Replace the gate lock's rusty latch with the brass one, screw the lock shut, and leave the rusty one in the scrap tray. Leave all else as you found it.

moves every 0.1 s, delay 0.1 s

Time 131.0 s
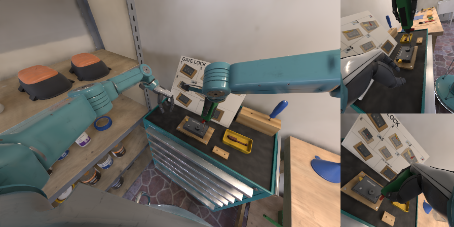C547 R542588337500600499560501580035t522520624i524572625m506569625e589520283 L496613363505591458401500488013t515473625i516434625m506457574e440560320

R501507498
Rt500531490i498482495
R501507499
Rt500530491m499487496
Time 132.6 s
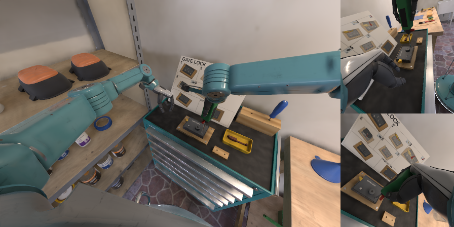C547 R542589337500600499560501580035t523520624i523572625m506569625e589520283 L496613363505591458401500488013t515473625i516434625m506457574e440560320

hold
hold
hold
R501507499
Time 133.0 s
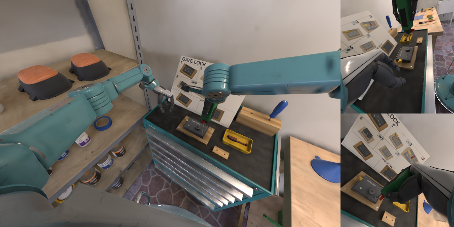C547 R542589337500600499560501580035t523520624i523572625m506569625e589520283 L496613363505591458401500488013t515473625i516434625m506457574e440560320

hold
hold
R501507498t501530491
hold
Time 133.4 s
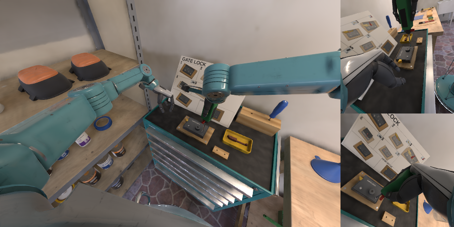C547 R542589337500600499560501580035t523520624i523572625m506569625e589520283 L496613363505591458401500488013t515473625i516434625m506457574e440560320

R501507499
hold
Rt506530491m499485495
hold
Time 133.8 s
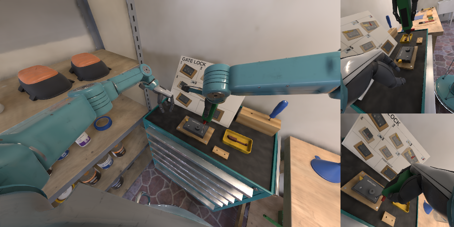C547 R542589337500600499559501581036t513521624i524571625m507573626e589520283 L496613363505591458401500488013t515473625i516434625m506457574e440560320

Rt516529491i498485496m498482494
hold
R502508499t518528491
hold
Ri497486496
R501508499
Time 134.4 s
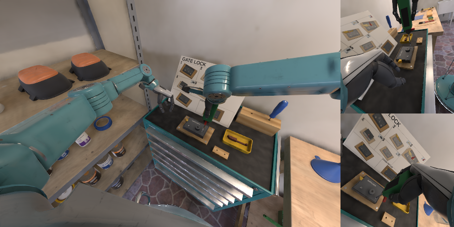C547 R542589337500600500558500581036t513521624i524570625m506573626e590520283 L496613363505591458401500488013t515473625i516434625m506457574e440560320

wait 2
R501507499499499500500t517530491i497485496
R501506499499495500500
R501505499499490500500
R501504499499486500500
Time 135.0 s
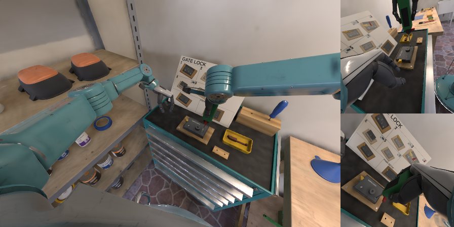C547 R542589337500600500552500586036t515520624i523571625m506572625e592520282 L496613363505591458401500488013t515473625i516434625m506457574e440560320

R500503500499484500500
R500501500499484500500
R500498500499487500500i499484495m500487495
R499494500500490500500
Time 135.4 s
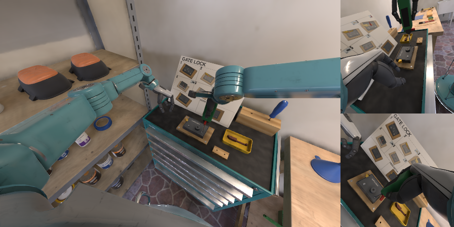C547 R543589337501600498530501595035t524520624i522572625m505569625e597521279 L496613363505591458401500488013t515473625i516434625m506457574e440560320

R499488501500494500500t506529491e504492495
R499481501501497501500e501488495
R499477501t491527492i500484496m501488495
R499482498t488525493m501491496
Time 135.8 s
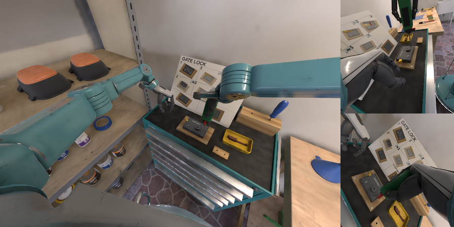C547 R542584337500600499521501598033t531521624i522572625m505567624e599517276 L496613363505591458401500488013t515473625i516434625m506457574e440560319

R500493499
R501498501t494525493i499486497
Rt499526493m499487496
Rt502527493i498486497
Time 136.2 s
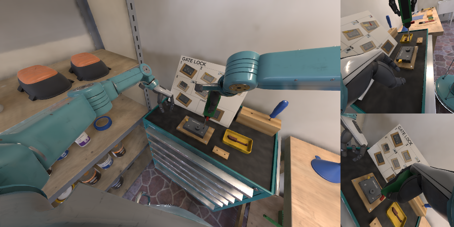C547 R542581337500600499522501598036t520520624i524572625m507570625e599516276 L496613363505591458401500488013t515473625i516434625m506457574e440560319

hold
Rt503527492
hold
R500500501t502526493
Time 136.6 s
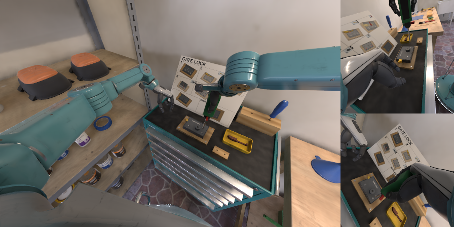C547 R543582337500600499522501598035t523520624i524572626m506570625e599516276 L496613363505591458401500488013t515473625i516434625m506457574e440560319

Rt502527492i498485496
hold
Rt501527492
hold
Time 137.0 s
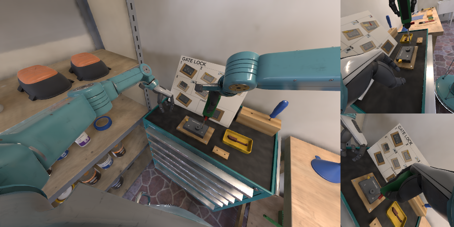C547 R543582337500600499522501598035t525520624i523572625m506568625e599517276 L496613363505591458401500488013t515473625i516434625m506457574e440560320

hold
R508498501
R519496502
R535493505500501499500
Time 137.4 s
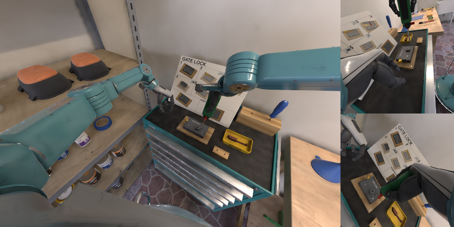C547 R545582337500600499522501598035t526520624i523572625m506568625e602517275 L496613363505591458401500488013t515473625i516434625m506457574e440560319

R547490507
R556489508500502500500t500527492e528499475
R559489508
R560488509500501499500
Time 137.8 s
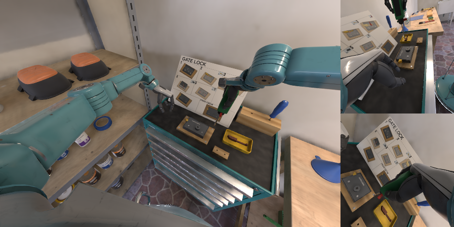C547 R565578340501600499524501597034t527520624i523572625m506568625e613517265 L496613363505591458401500488013t515473625i516434625m506457574e440560319

R560488509499502499500
R560488510500502499500e516502480
R559489511500502499500
R555490516500503499500
